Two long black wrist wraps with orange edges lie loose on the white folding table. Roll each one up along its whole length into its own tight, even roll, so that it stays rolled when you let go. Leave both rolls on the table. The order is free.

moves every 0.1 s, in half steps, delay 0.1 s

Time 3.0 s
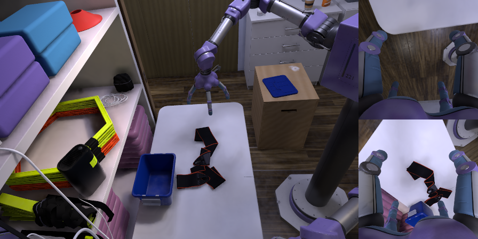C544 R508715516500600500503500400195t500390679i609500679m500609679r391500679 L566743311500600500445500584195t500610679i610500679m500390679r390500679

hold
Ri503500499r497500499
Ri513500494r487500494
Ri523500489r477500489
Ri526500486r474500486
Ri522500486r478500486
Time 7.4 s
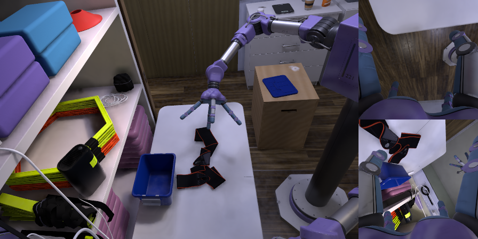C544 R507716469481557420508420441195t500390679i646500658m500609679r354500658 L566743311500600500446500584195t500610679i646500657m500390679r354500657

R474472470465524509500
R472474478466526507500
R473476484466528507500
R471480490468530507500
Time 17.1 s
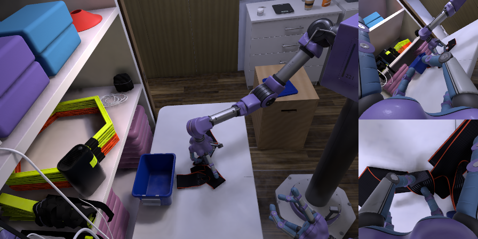C544 R493775459505600503409505459029t500476679i646500657m500524678r354500657 L561722361432485572573500568034t500527679i645500659m500474679r355500659

R500510500
R500510500
R500500500t500499500
Rm500501501
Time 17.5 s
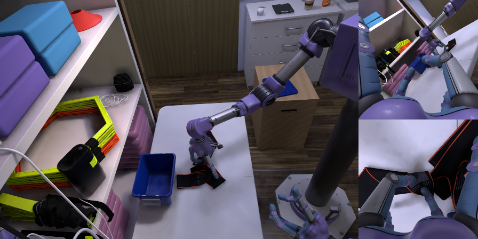C544 R493776459505600503409506459029t500476679i646500657m500524678r354500657 L561722361432484572573500568034t500527679i645500659m500474679r355500659

hold
Rt500500499
hold
Rt500499500
Rt500501500m500498500
Rt500504501m500495500
R502502500
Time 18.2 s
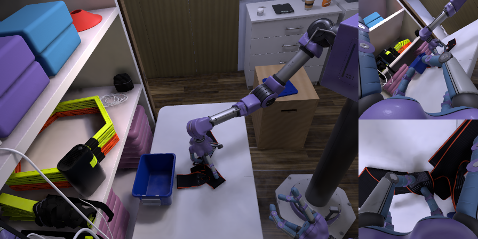C544 R493776459505600503409505459029t500475678i646500657m500524679r354500657 L561722361432484572573500568034t500527679i645500659m500474679r355500659

Rt500504500m500495500
Rt500506500m500495500
Rm500495500
Rt500505500m500494500
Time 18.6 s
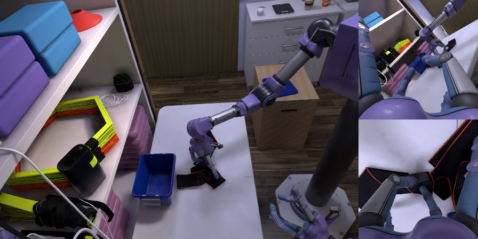C544 R493776459505600503409505459017t500482679i646500657m500518679r354500657 L561722361432484572573500568034t500527679i645500659m500474679r355500659

Rt500506500m500494500
Rt500506499m500494499
Rt500506499m500493499
Rt500506499m500493499
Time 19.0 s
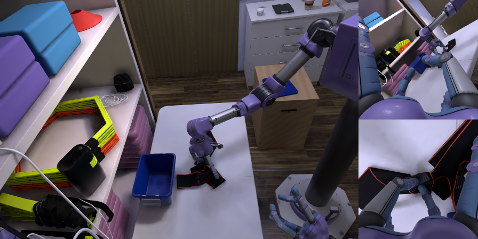C544 R493776459505600503409505459007t500487679i646500657m500513680r354500657 L561722361432484572573500568034t500527679i645500659m500474679r355500659

Rt500505500
R500502500t500506500m500492501
Rt500507496i498500502m500488494r502500502
R500504500t500518489i494500505m500474485r506500505
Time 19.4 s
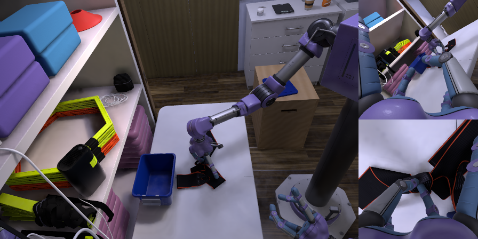C544 R493775459505600503409505459001t500489682i646500657m500509683r354500657 L561722361432484572573500568034t500527679i645500659m500474679r355500659

Rt500527482i492500506m500462475r508500506
R502502500t500527483i492500506r508500506
Ri492500506r508500506
Ri492500506m500463475r508500506
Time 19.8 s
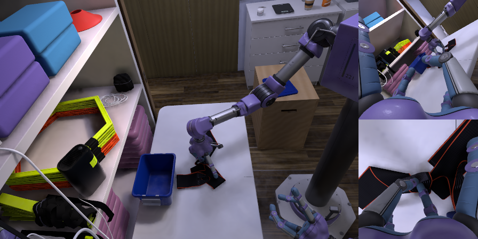C544 R493775459505600503409505459000t500488682i638500664m500507682r362500664 L561722361432484572573500568034t500527679i645500659m500474679r355500659

Ri492500505r508500505
Ri492500505r508500505
Ri492500505r508500505
R500498500i492500505r508500505
